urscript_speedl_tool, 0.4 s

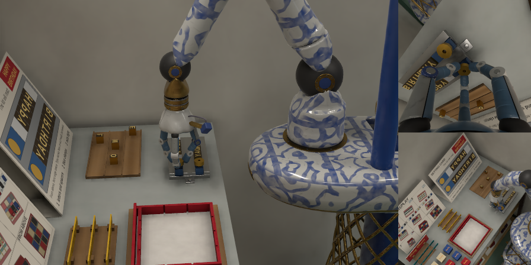R -65 801 1416, 0 100 0, -92 0 -39, 20, tips 0 -18 146, 15 9 146, -16 9 147. Base. Camera 851, -1 46 89, 100 2 0

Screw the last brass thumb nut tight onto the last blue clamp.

speedl(in_tool([0.001, 0.001, 0.000, 0.00, 0.00, 1.96]), a=5)
rq_move(246)
set_thumb([0.000, 0.000, 0.000])
set_index([0.000, 0.000, 0.000])
set_middle([0.000, 0.000, 0.000])
set_base([0.000, 0.000, 0.000])
